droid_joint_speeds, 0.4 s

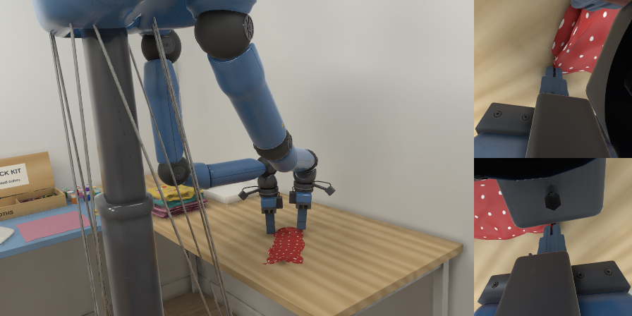R joints -40 36 39 6 -77 -110, 477 141 831, -9 6 -99, 53 85 0, 2. L joints -1 -6 96 1 -89 -31, 396 206 814, 0 -1 -100, -54 -84 1, 2. Torso joints 777. Base. Camera -304 -1041 1368, 42 88 -20, 89 -44 -7

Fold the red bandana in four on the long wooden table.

[0.00, 0.00, 0.00, 0.00, 0.00, 0.00, 0.97, -0.01, 0.00, 0.00, 0.00, 0.01, 0.01, 0.96, 0.000, 0.000, 0.000, 0.000]
